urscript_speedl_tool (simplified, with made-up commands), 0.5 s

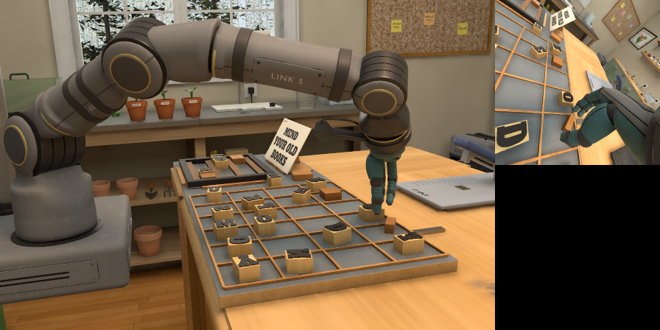R 198 228 671, -1 100 0, 45 0 89, 39, tips 13 14 105, 18 64 105, 4 65 106. Base. Camera 297, -1 23 97, 100 4 0

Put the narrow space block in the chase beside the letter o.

speedl(in_tool([-0.005, 0.006, 0.012, -0.02, 0.00, -0.05]), a=5)
rq_move(132)
set_thumb([0.000, 0.000, 0.000])
set_index([0.000, 0.000, 0.000])
set_middle([0.000, 0.000, 0.000])
set_base([0.000, 0.000, 0.000])
